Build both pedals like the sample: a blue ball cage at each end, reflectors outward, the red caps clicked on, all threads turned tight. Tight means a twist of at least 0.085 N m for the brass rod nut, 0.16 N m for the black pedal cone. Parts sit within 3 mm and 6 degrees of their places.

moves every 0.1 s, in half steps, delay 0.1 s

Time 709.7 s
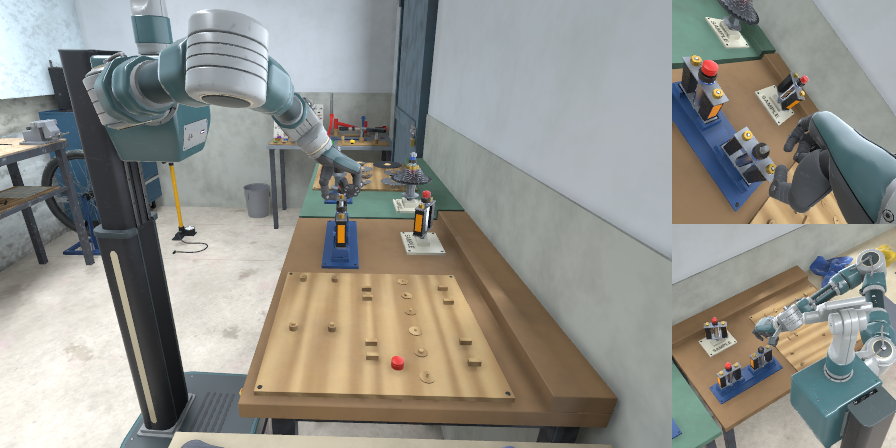C523 R502579460503600496592499539010t518529606i518564608m507543574r490540566l478539560e464504375

R498530496503488503500
R499518503
hold
hold
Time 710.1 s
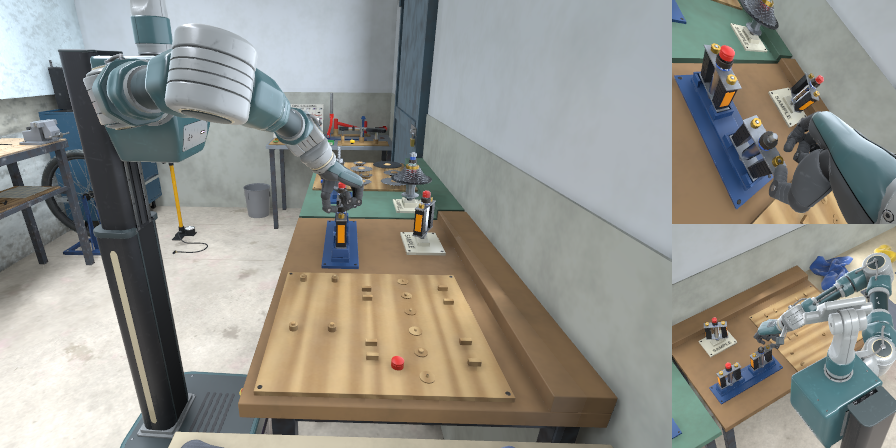C523 R502585458501600499587500549010t518529606i518564608m507543574r490540566l478539560e461508371

hold
R496500502
R496504502500504500500
R496508502
R497510503
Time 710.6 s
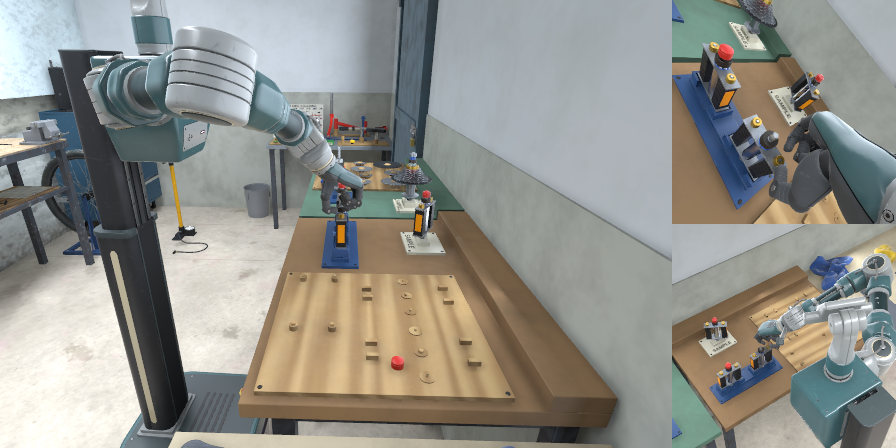C523 R502586458501600499588500548010t518529606i518564608m507543574r490540566l478539560e461508371

R499512503
R499512503
R499508503
hold
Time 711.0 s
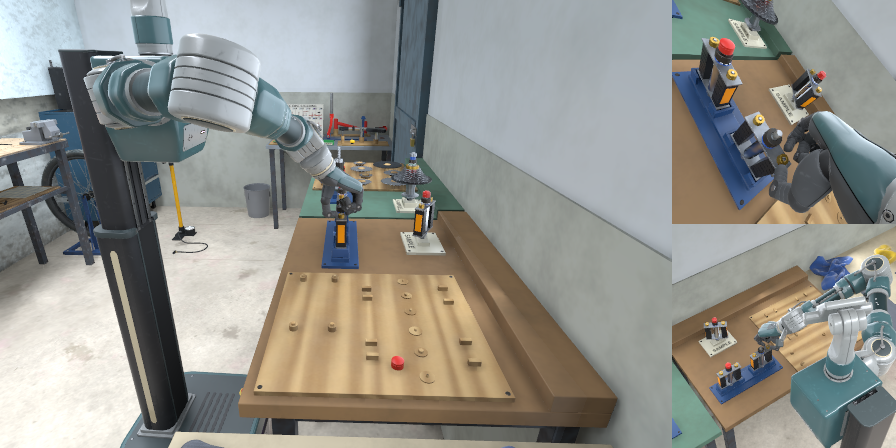C523 R502588458501600499588500548010t518529606i518564608m507543574r490540566l478539560e461510372

R496500502
hold
hold
Rt499505500i500495500
hold
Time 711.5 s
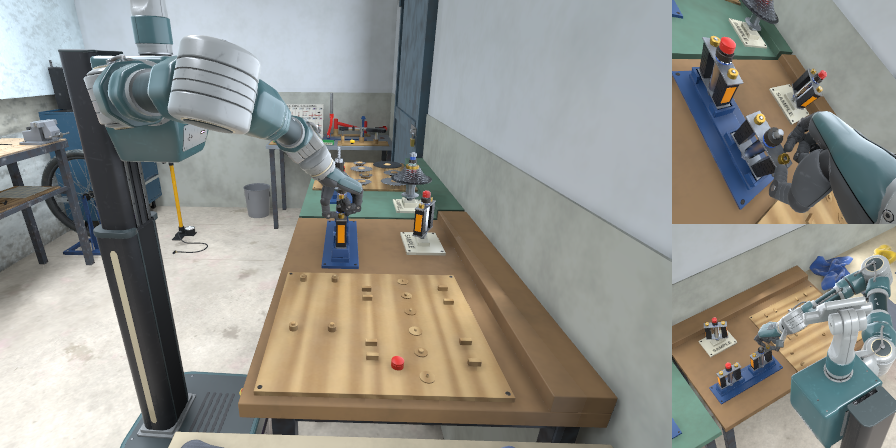C523 R502588458501600499588500548010t518529606i518564608m507543574r490540566l478539560e461510372

Rt500504500i501495500
Ri501495500
Ri500499500
Rt501504497i501494496m500500499r500500499l501500499
Rt501511493i502488492m500500497r500500497l501500497
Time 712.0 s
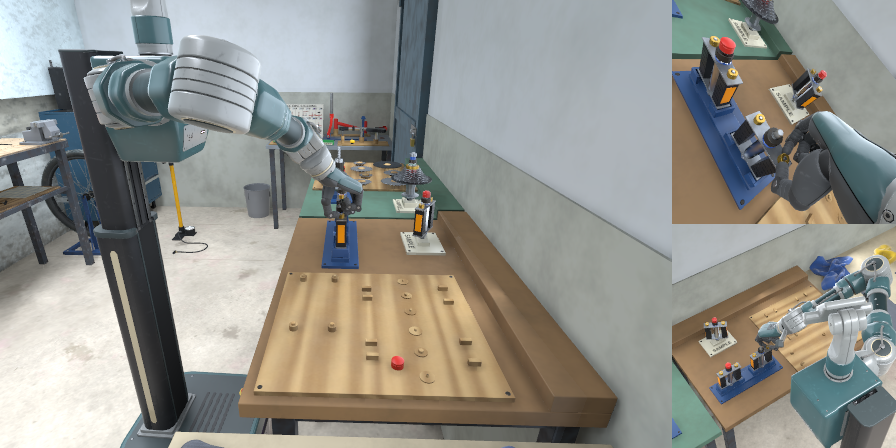C523 R502588458501600499588500548003t517534607i518559608m507543574r490540566l478539560e461510372

Rt502516490i504483488
Ri504483489m500500497r500500497l501500497
Rt502517491i504481489m500500497r500500497l501501497
Rt502515492i504483490m500500497
Rt502517491i504481488m500500497r500500497l500500498
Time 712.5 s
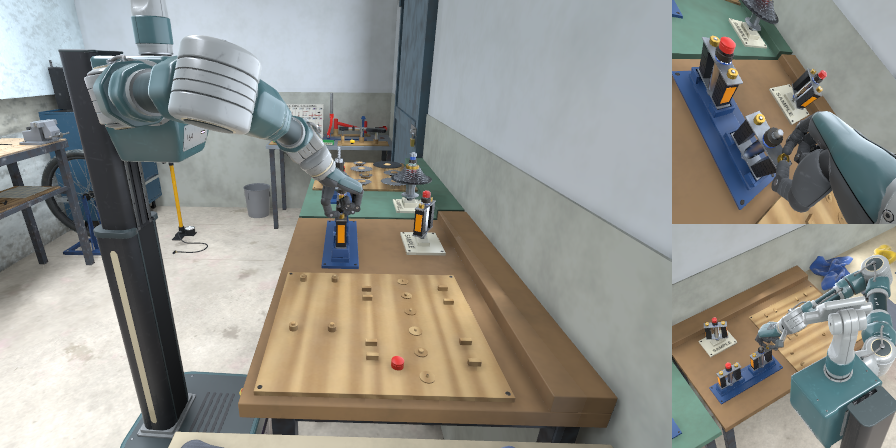C523 R502588458501600499588500548001t518535606i518559608m507543570r490540562l479539555e461510372

Rt502517490m500500497l500500498
R496500502500506500500i504481487m500500497r500501497l500500498
R496500502500518500500m500500497l500501498
R496500502500526500500
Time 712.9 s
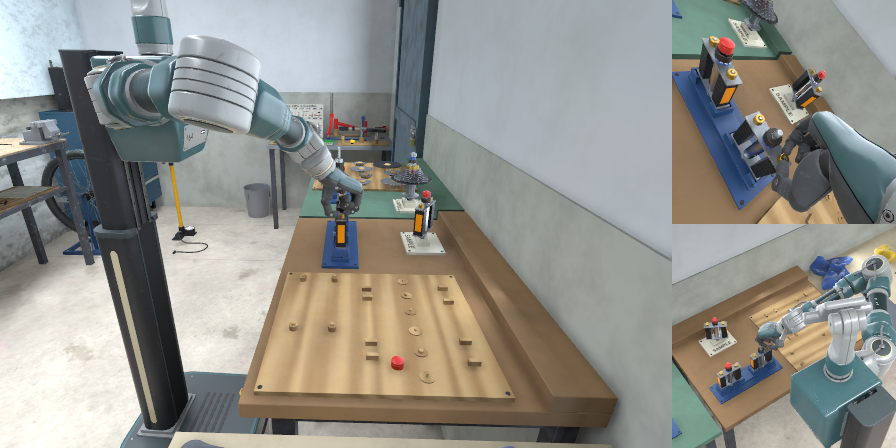C523 R502588458501600499589500546001t518535606i519558609m507543566r490540559l479540553e461510372

R496500502499530498500m500501498r500501499l500501499
R496500502499530498500e516504515
R496500502500530500500
R496500502498530501500r499501499l500501499
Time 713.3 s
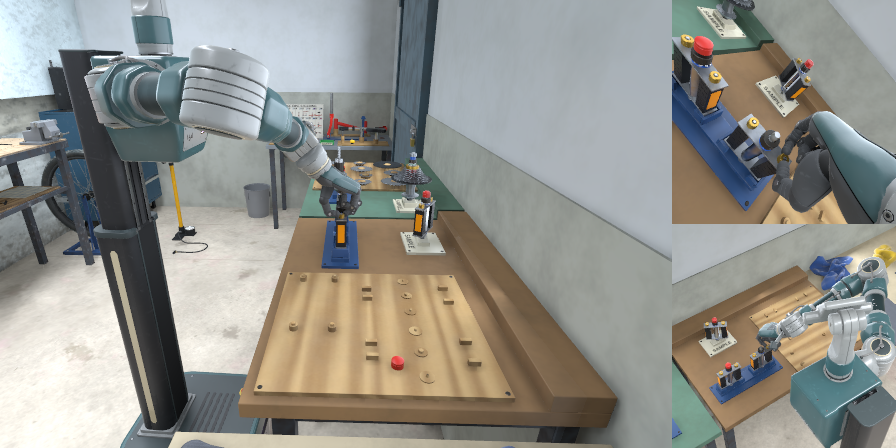C523 R502588458501600499596499528002t517535606i519559609m507544563r490541557l478541551e464513374

R496500502498530501500
R496500502500530500500
R496500502500528500500
R496502502500528500500
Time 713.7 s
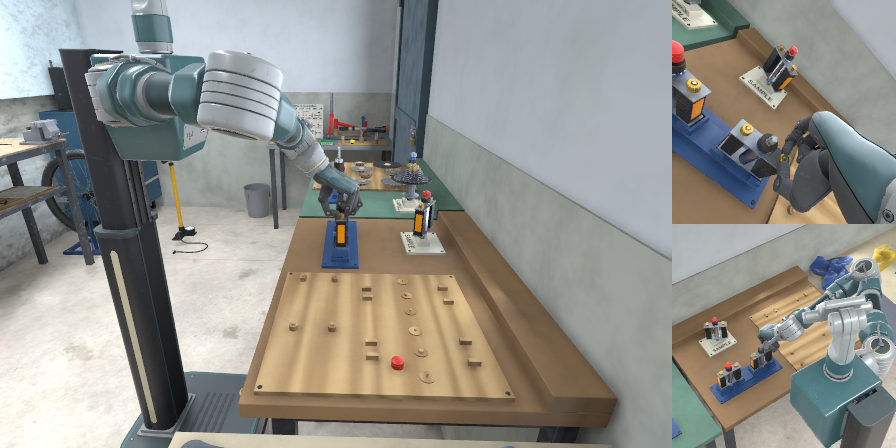C523 R502588458501600499600499508002t516535606i519559609m507544563r490542556l478542551e467514378

R496502502500530500500e517506523
R496500500500530500500
R496500502498530501500
R496500502498530501500
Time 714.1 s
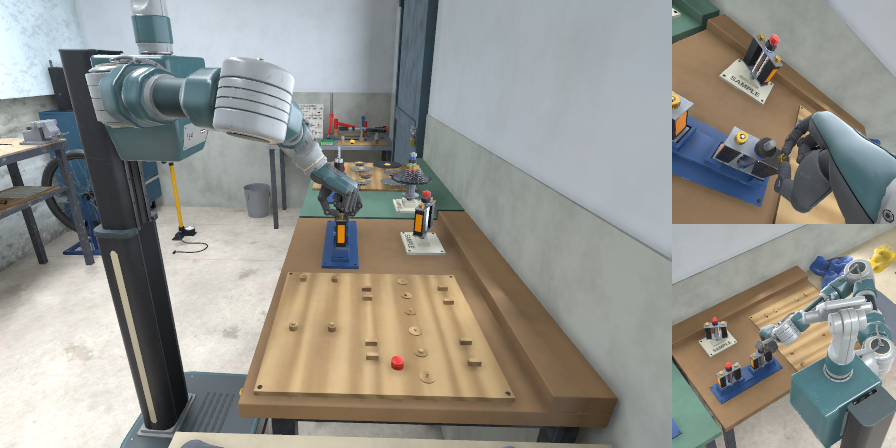C523 R502588458501600500599499487002t515535606i519559609m507544563r490542556l478542551e471516383

R496500502500530500500
R496500502500528500500e515506522
R496500502500528500500
R496500502498530501500t507517490m500501500r500501500
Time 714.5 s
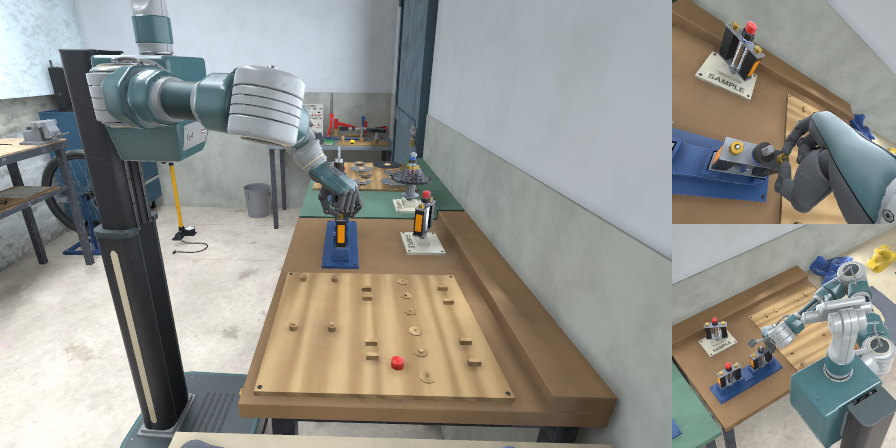C523 R502588458501600499594499466001t514535606i519558608m507544563r490542556l478542551e474518387

R496500502500530500500
R496500502500530500500
R496500502500530500500
R497500503498522501500e510506522
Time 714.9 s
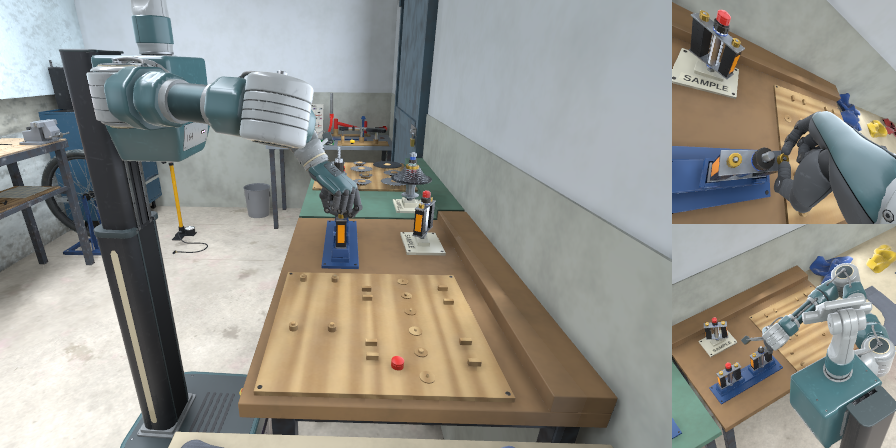C523 R502588458501600499585499448002t515535606i519558608m507545563r490543556l478542550e477520392

R496500502500512500500
hold
hold
hold
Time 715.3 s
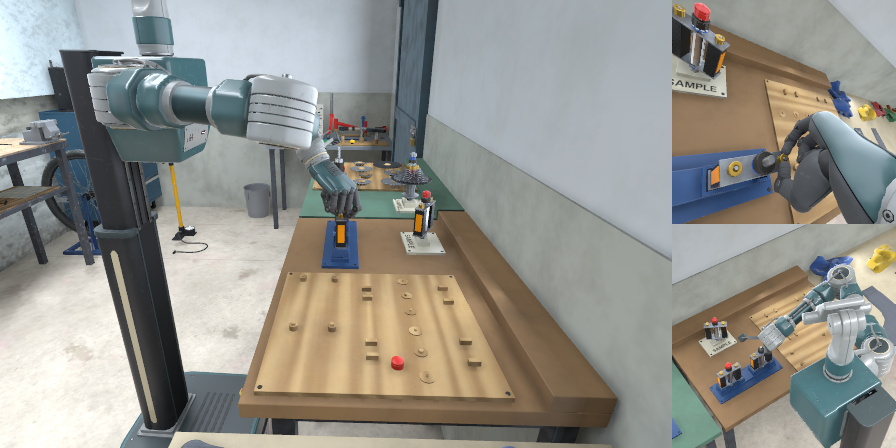C523 R502588458501600499579499439002t515535606i519558608m507545563r490543556l478542550e478521394

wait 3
Rt506515492i503484488
R496500502500502500500t503506497i501493496
Rt500499500i501500500
Ri500501500
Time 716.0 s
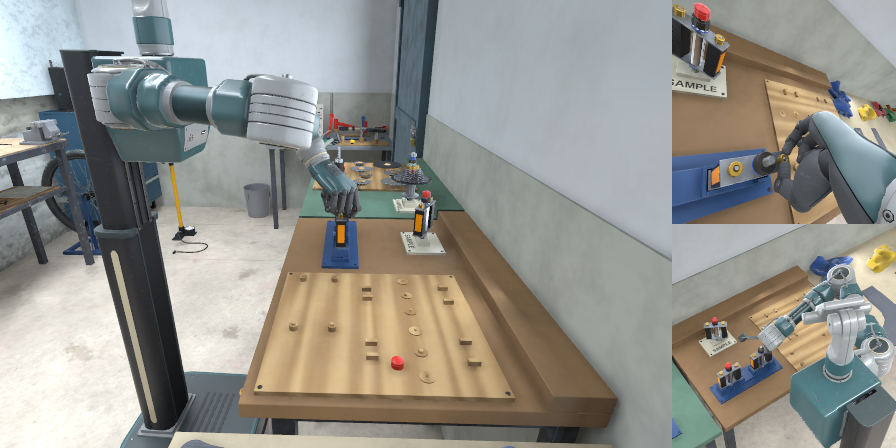C523 R502588458501600499579499438002t515535606i519558608m507545563r490543556l478542550e478521395

Rt500498500i500502500
Rt500497500i500502500
Rt500497501i500503500
Rt500499500
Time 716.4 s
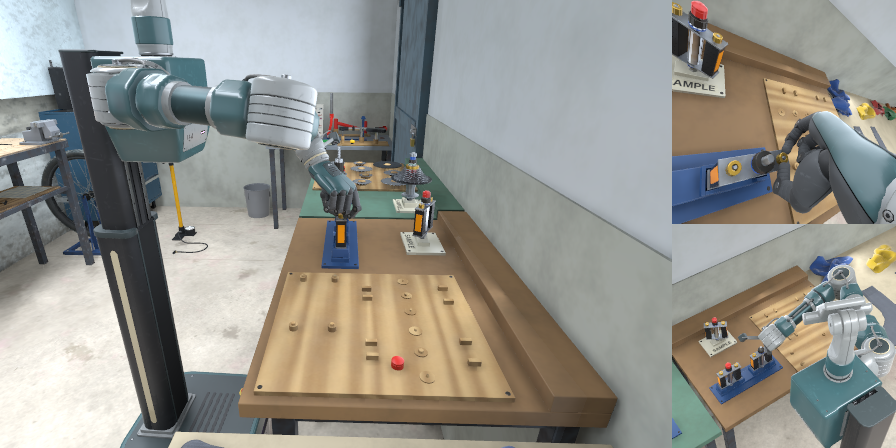C523 R502588458501600499578499438005t515533606i519560609m507545563r490543556l478542550e478521395

R500500504t501500500i499502499m500499505r500498504l500499501
Rm500499506r500499504l501498505
Rt502500500m499500506r500497504l500498504
Ri499500500m499500506r500499505l501499506
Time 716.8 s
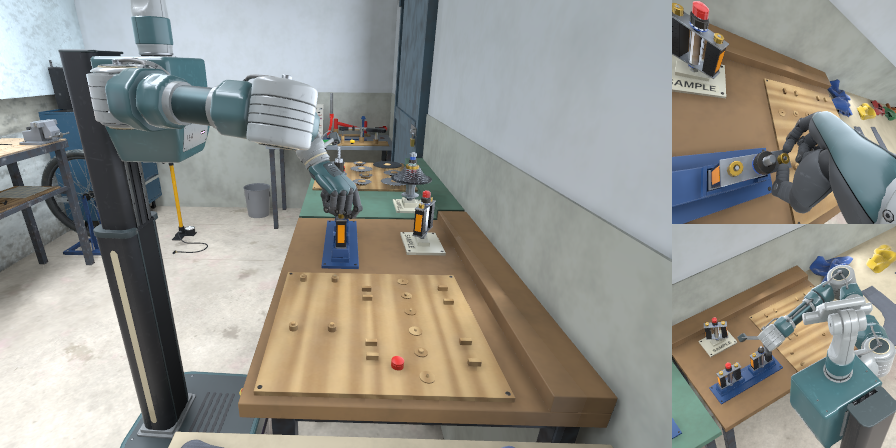C523 R502588458501600499579499438007t516531606i519563608m507544567r490541559l478540552e478521395

Rm500499505r500499505
Rm500500502r500501503l501500504
R497500503500492500500m500500502r500500502l500500502
R497500503498476501500
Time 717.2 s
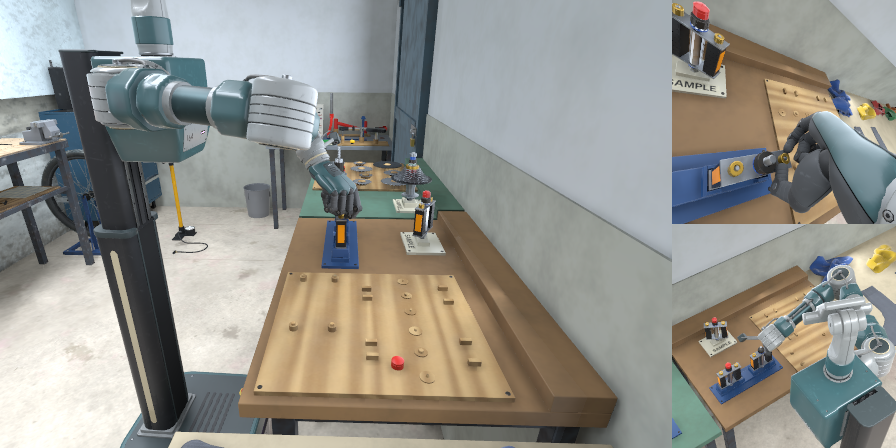C523 R502588458501600499579499438007t517531606i518563608m506544573r490540565l479539558e478521395

R498498501498454501500
R500498500500428500500e467472438
R500498500500412500500
R501498502500406500500
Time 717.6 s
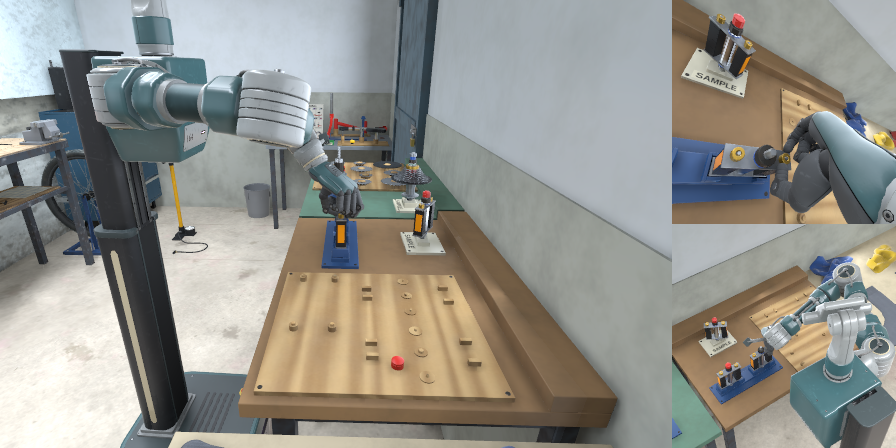C523 R502588458500600499594499465007t517531606i518563608m506544574r490540566l478539559e474518388

R499500503500404500500e443474425
R500500504502404499500
R500498504502424499500
R501498502502462499500
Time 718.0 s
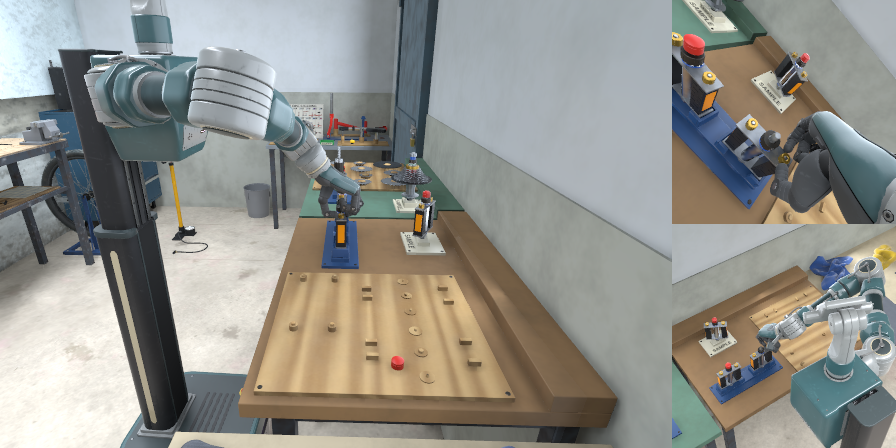C523 R502588458501600498595500532007t517531606i518563608m506544574r490540566l478539559e464512374

hold
hold
R497500503500500500500
hold
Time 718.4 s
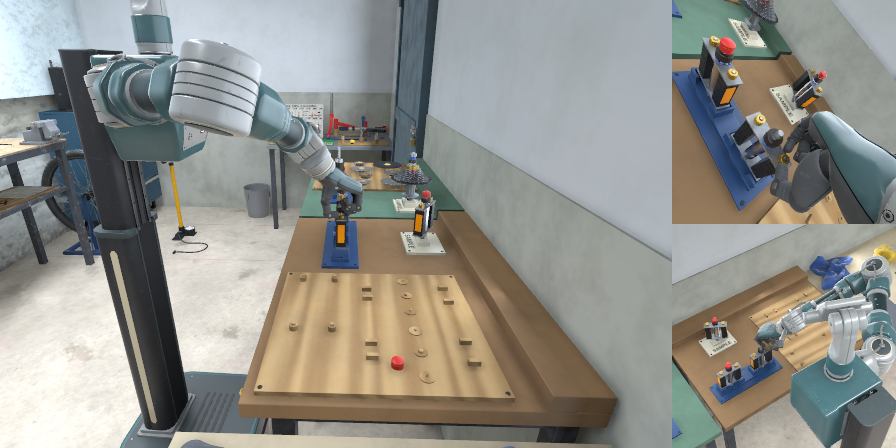C523 R502588459501600499588500547007t517531606i518563608m506544574r490540566l478539559e461511372

Rt500505500i501495500
R498500501
Rt500502500i501495500
Rt500498500
Rt501504497i501493496m500500499r500500499l500500499
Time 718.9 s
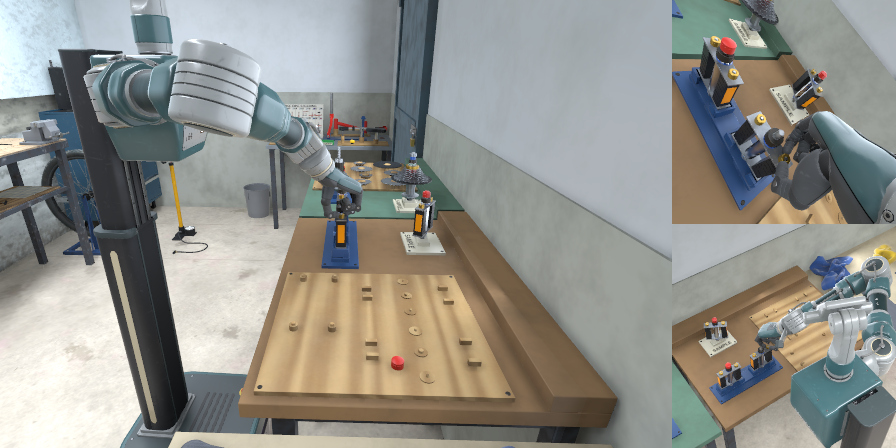C523 R502588459501600499588499548003t518534607i519559608m506544574r490540566l478539559e461511372

Rt501513493i502487492m500500497r500500497l501500497
Rt502518489i503484488
Rt501516491i503485490m500500497r500500497l501501497
Rt501513494i502487493m500500497r500500497
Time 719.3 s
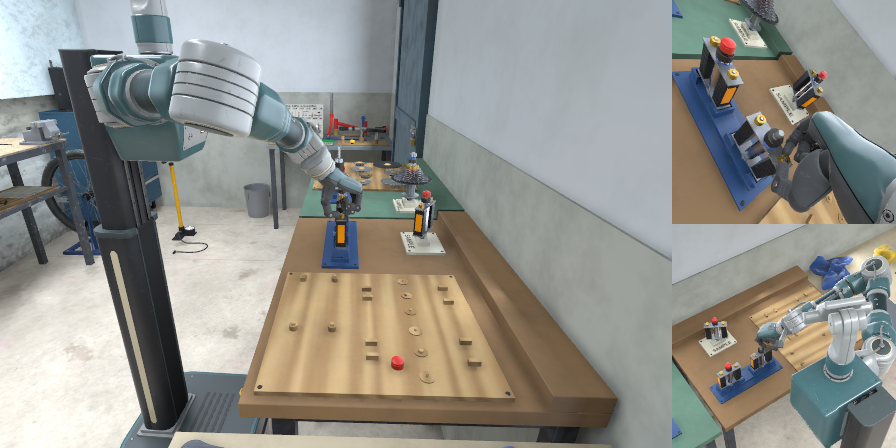C523 R502588459501600499588500548002t518534606i518558608m506544572r490540563l479539557e461511372

R496500500501498502500t500508496i501491495m500500497l500500498
Rt500510495i499489494m500500497r500500497l500500498
R497500499500500500500t501512494i498488493m500500497l500500498
Rt503514492i502486491m500500497r500501497l500501498
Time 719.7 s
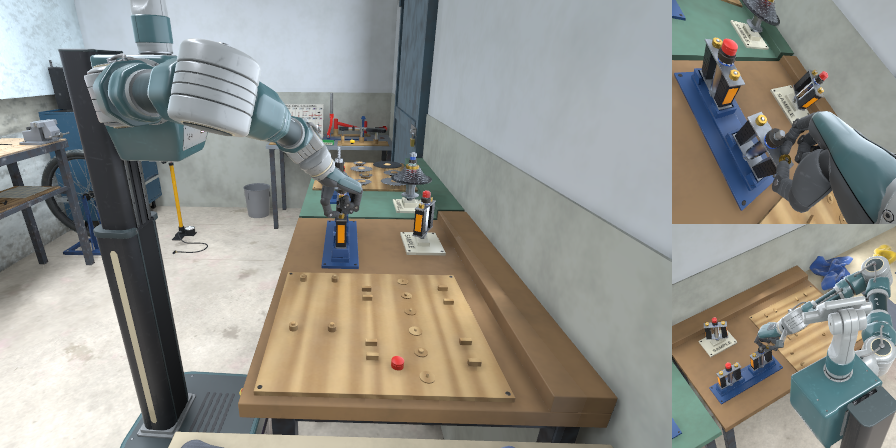C523 R502588459500600500587500549002t516535606i519558608m506544568r490540560l479540554e461511371

Rt504516491i503484490m500500497l500501498
Rt504518489i504482487m500500497
R500500496500512500500t504518489m500501498r500501499l500501499
R500500496498524501500i503481487l500501499
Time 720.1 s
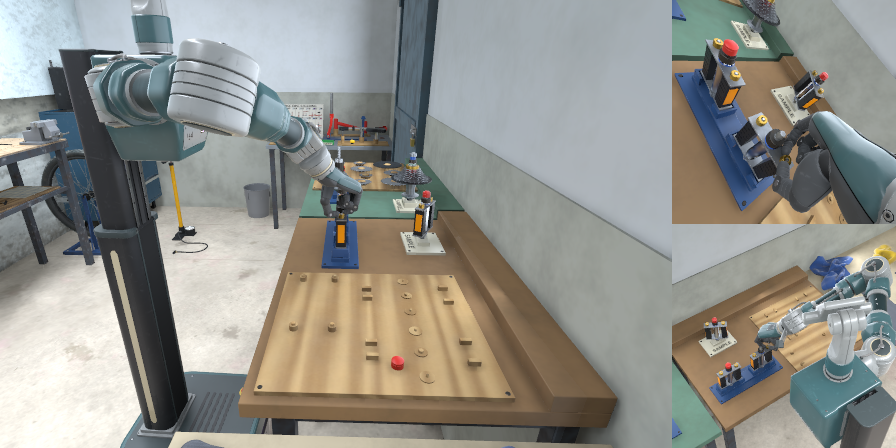C523 R502588459501600500587500548002t517535606i520558609m506544564r490541557l478541552e461511371

R500500496498530501500m500501499r500501499e512504512
R499500494497532499500
R499500494499532498500
R498500492500532500500t506518489r499502499
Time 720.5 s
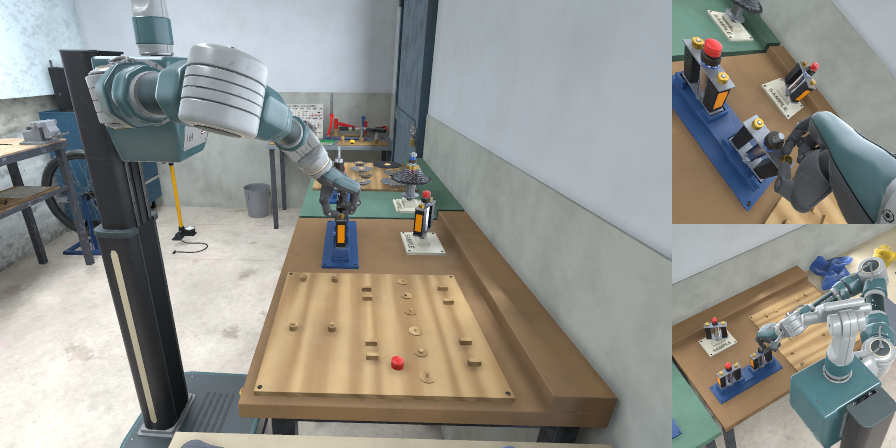C523 R502588459500600499595500532002t515535606i519558609m506545563r490542556l478542551e464513374

R498500492500532500500
R498500490498532501500
R498500490498532501500e516504521
R497500488500532500500e515500522
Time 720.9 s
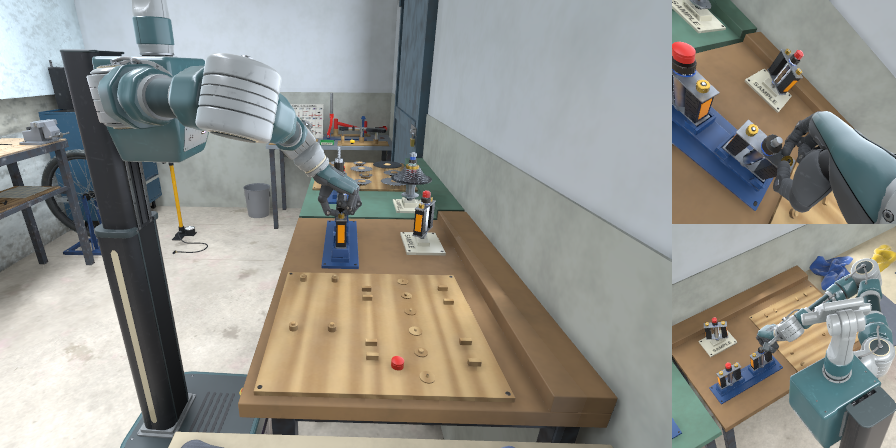C523 R502588460501600500599499512001t516535606i519558608m506545562r490543555l478542551e467515378

R497500488500532500500e514506520
R497500488498532501500e514508516
R497500497500492500500e496498495
hold
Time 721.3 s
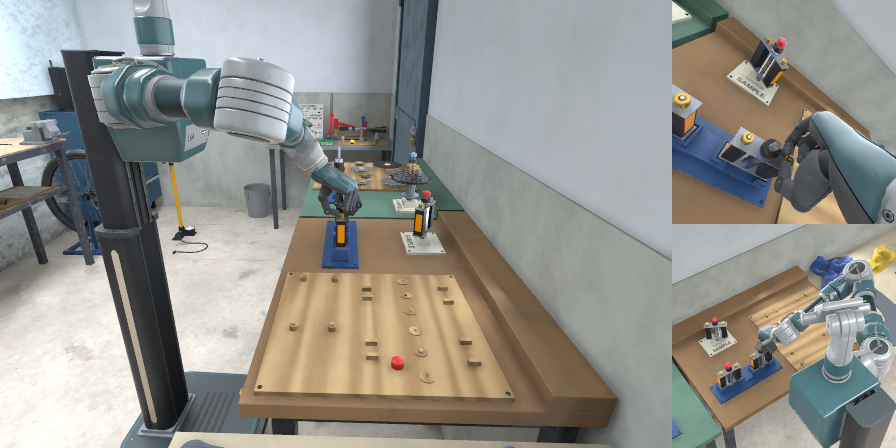C523 R502588460500600500600500491001t515535606i519557608m506545562r490543555l478542551e471516382

Rt502515492i503487493
R498500492t501514492i502488493
Rt501511494i502490495m500500501r500500501
Rt501509495i502491496r500499501l501499501
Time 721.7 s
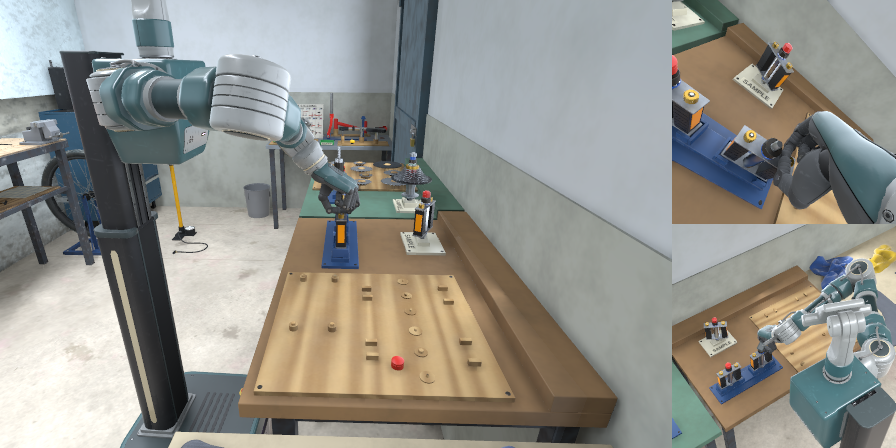C523 R502588460501600500600499500000t518541605i520551605m506545562r490543555l478542551e469515381

R498500501500500500500t501506497i501494498m500499502r500499502l501499502
Rt500504498i500496499m500499503r500499502l501499502
Rt500502499i500498500m500499504r500499503l500499503
Rm500499504r500499503
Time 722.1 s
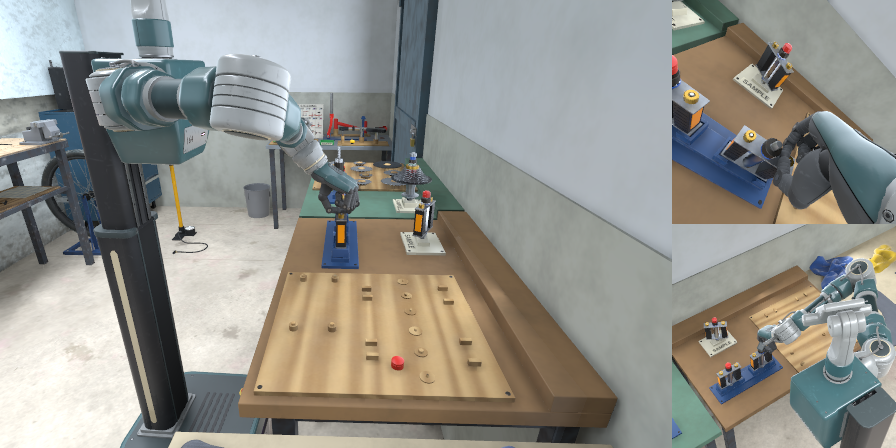C523 R502588460501600500600499500000t518540605i520551606m506544565r490542558l479541553e470515381

Rt500503499i500497499m500500503r500499503l501499502
R499500503t500504499m500500502
Rt501505498i501496499
Ri501496498
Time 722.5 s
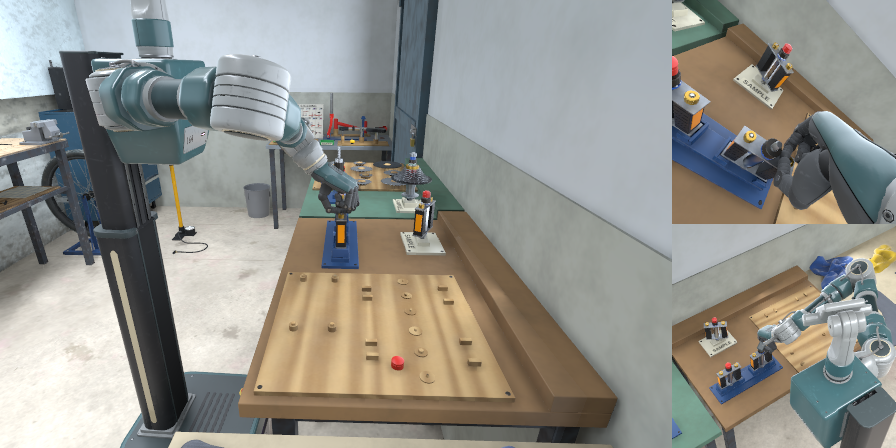C523 R502587461501600500600499500000t518540605i519551606m506544569r490541561l479540555e470515381

Rt501506497i501495497
Rt500504498i500497498
R497502499t500502498i500499499
R497504495500498500500t500496500i499506500m500500502r500500502l500500502
R498504492t500491501i499512501m500499504r500499504l500499503
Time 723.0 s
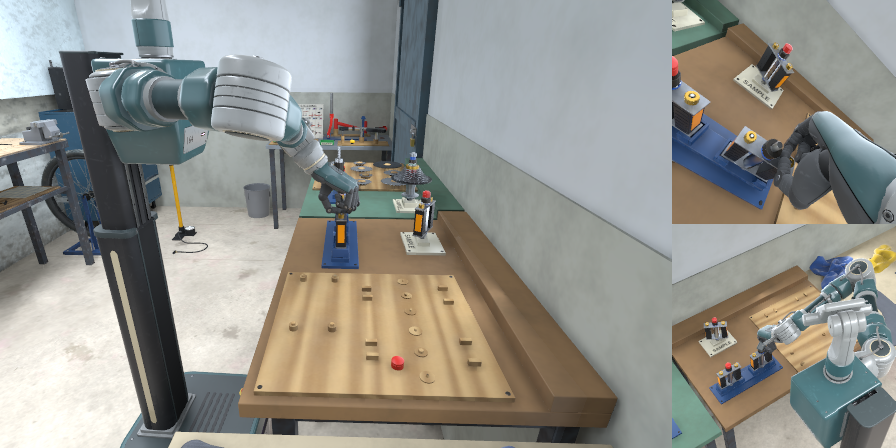C523 R502588461501600500600499500000t518540605i519551606m506543569r490541561l479540555e470515381

Rt500491501i498513502r500499504
Ri498511503m500500502r500500502l500500502
Rm500501502r500500501
Ri500501500
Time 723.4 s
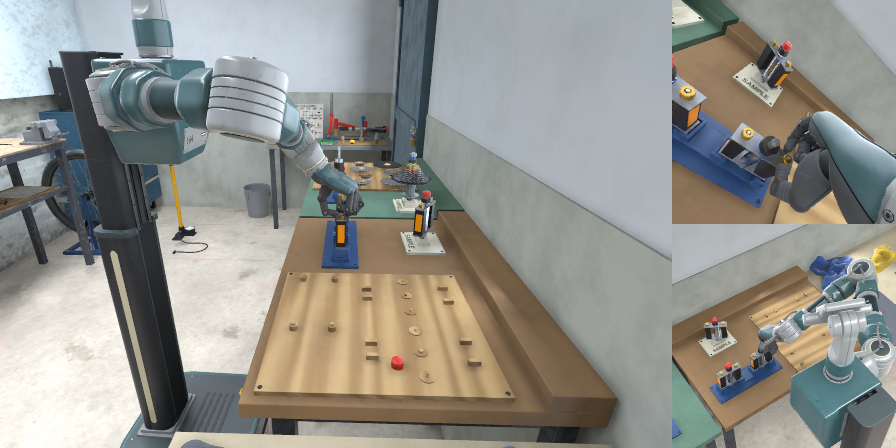C523 R502588459500600500600500501008t517531606i518565608m506543573r490540565l478539559e469515380

Ri500498500
R498498505t500501500
R498498505
hold
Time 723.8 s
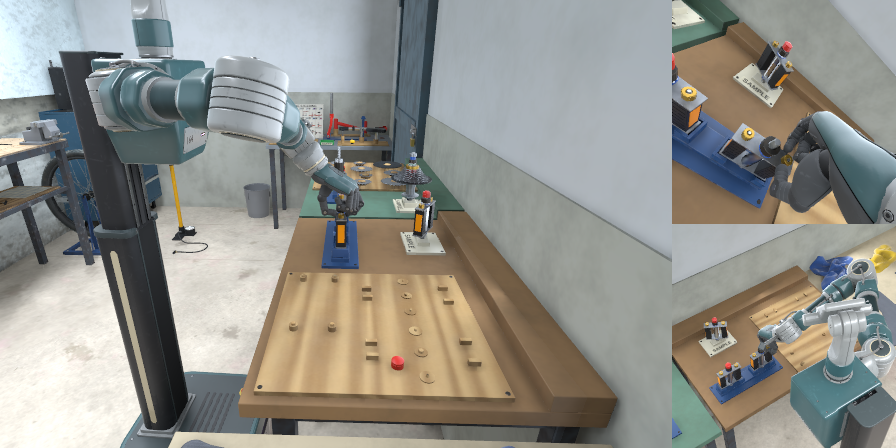C523 R502588460500600500600500501008t517531606i518564608m506543574r490540566l478539559e469515380

hold
R501502497499466498500
R501502493499436498500e455486446
R499500489501448497500
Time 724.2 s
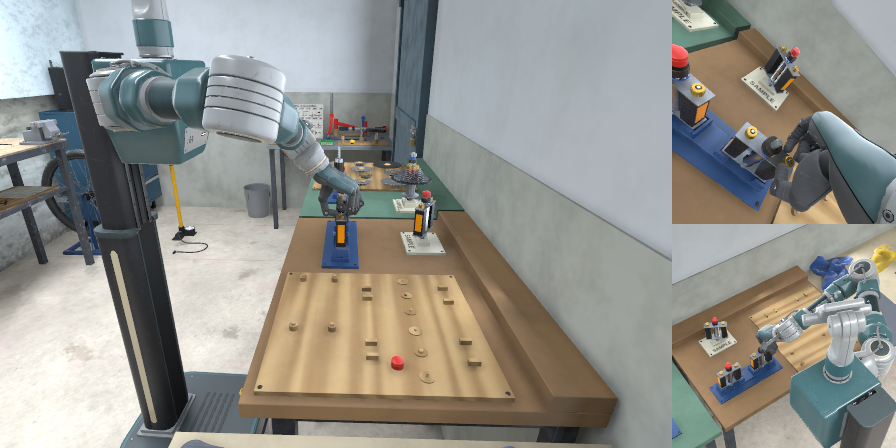C523 R502588460501600499599499516008t518531606i518564608m506543574r490540566l478539559e468515379

R498498496
R499500503500496500500
hold
hold
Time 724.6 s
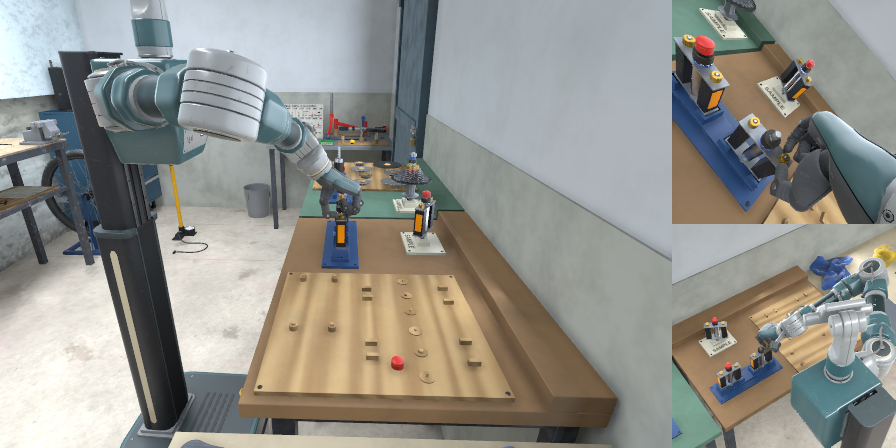C523 R502588458501600500595499532008t518531606i518564608m506543574r490540566l478539559e463513373

R496498502
hold
hold
R498498501498500501500
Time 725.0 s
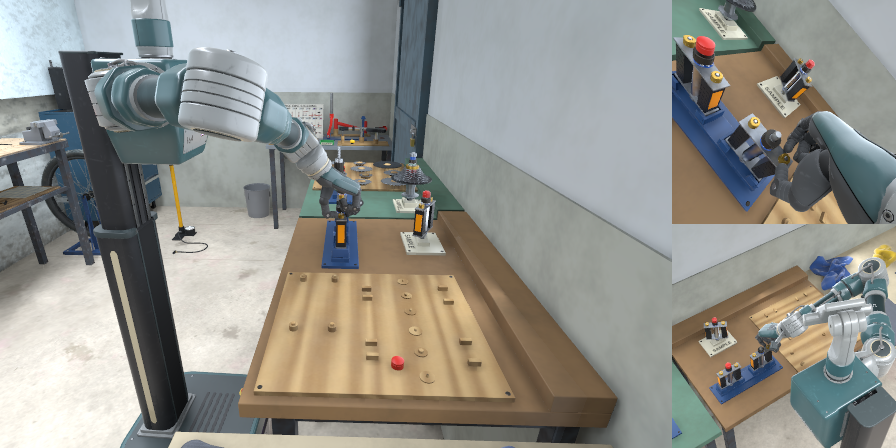C523 R502588458501600500595499532008t518531606i518564608m506543574r490540566l478539559e463513373

hold
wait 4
R498500501
R497500499
hold
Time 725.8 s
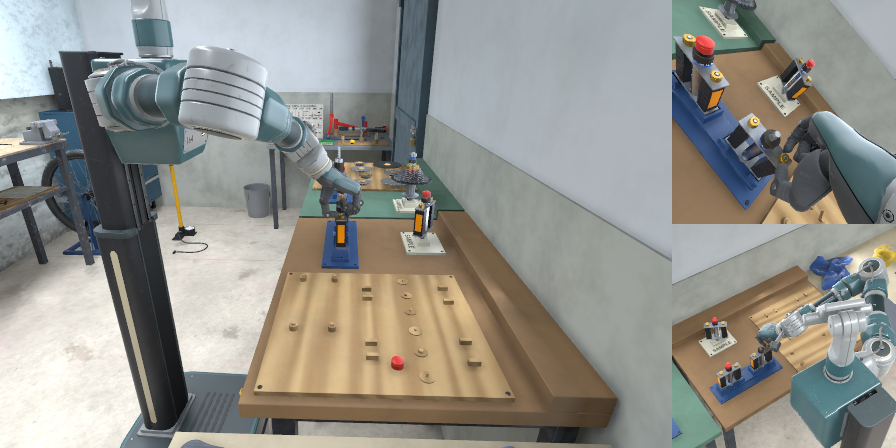C523 R502588458501600499595499532008t518531606i518564608m506543574r490540566l478539559e463513373

hold
hold
Rt500503500i501495499
R498500505
Rt500503500i501495500
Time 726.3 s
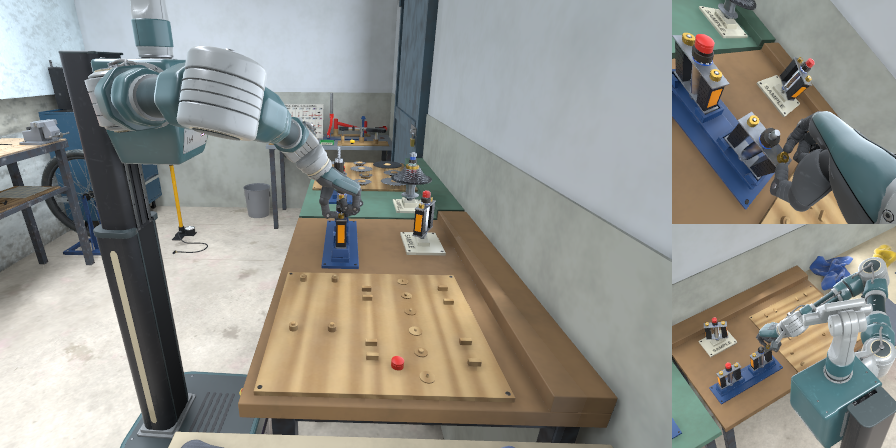C523 R502588458501600499595499532005t518533606i518561608m506543574r490540566l478539559e463513373

Rt500502500i500501500
Rt500500499i500498499
Rt501508495i502490494m500500497r500501498l501500498
R499500503500502500500t502514491i503484490r500500497
R498498501500510500500t502516491i503483489m500500497r500500497l501500497
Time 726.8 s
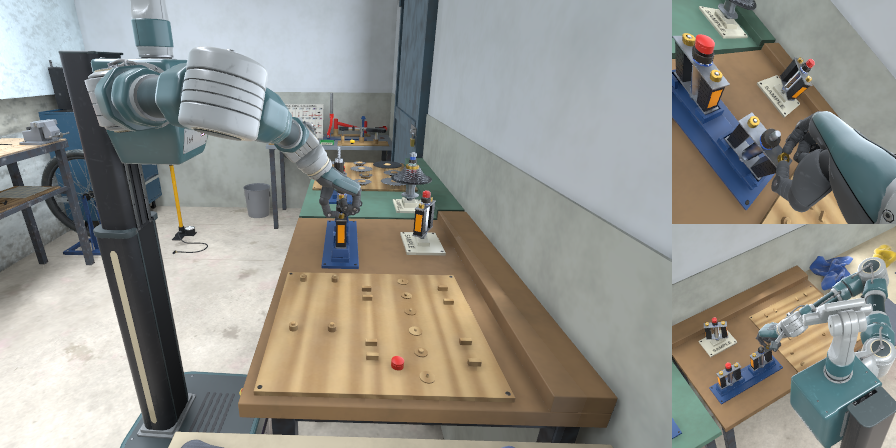C523 R502588458501600499595499532002t518535605i519559607m507544573r490540565l479539558e463513373

R496498502500520500500t502517491i503482489m500500497r500500497
R497498503500526500500m500500497r500500497l501500498
R496500502500528500500m500500497r500500497l500501498
R496500502498528501500m500500497r500500497l500500498e516502517
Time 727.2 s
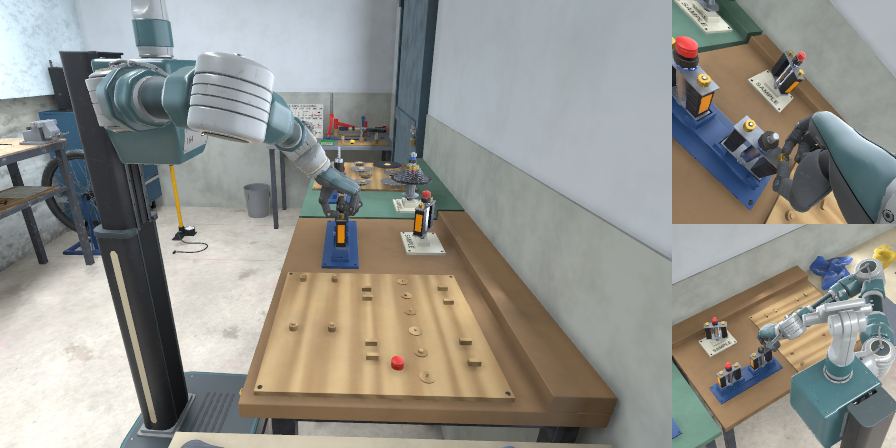C523 R502588458501600500598499518001t516535606i519558608m507544569r490540561l479539555e465514375

R496500502498528501500t504517490m500500497l500500498
R496500502500528500500m500500497r500501497l500501498
R496500502500526500500
R496500502498526501500m500501498l500501499
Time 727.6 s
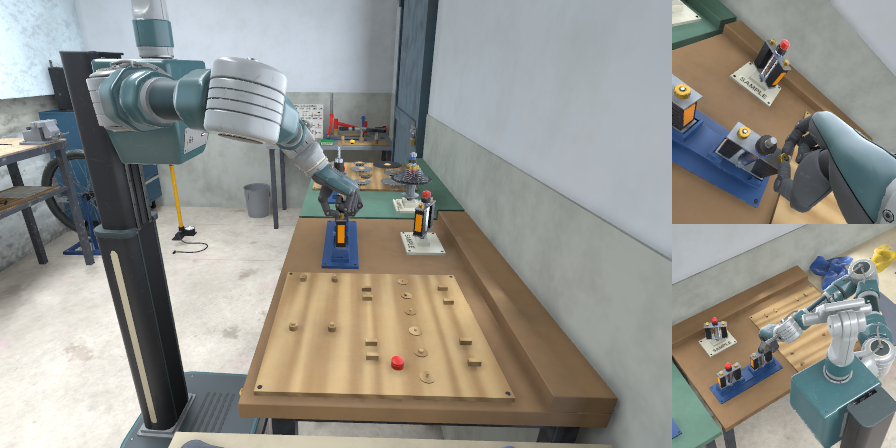C523 R502588458501600500600499498001t515535606i519559608m507544565r490541558l479540552e468515379

R496500502498526501500e516500521
R496500502500522500500m500501498r499501499l500501499
R496500502500514500500
R496500502500510500500
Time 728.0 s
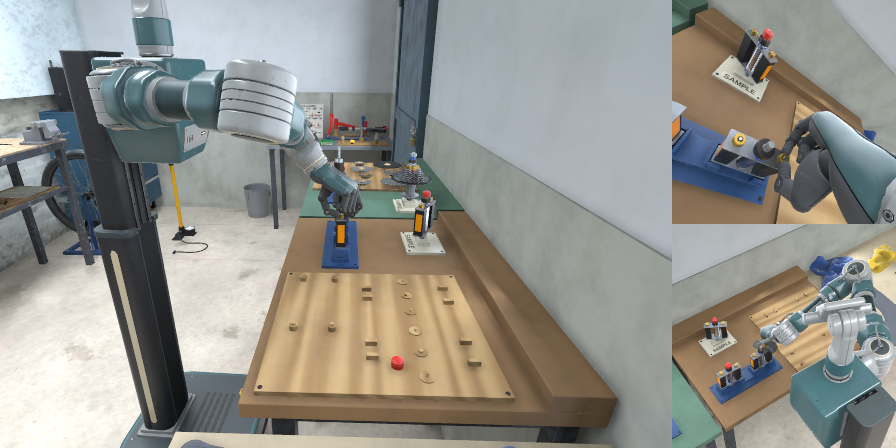C523 R502588458501600500598499482002t515535606i519559608m507545563r490541557l478541551e471516383

R496500502498510501500r500502499
R496500502498510501500
R496500502500510500500
R496500502500516500500
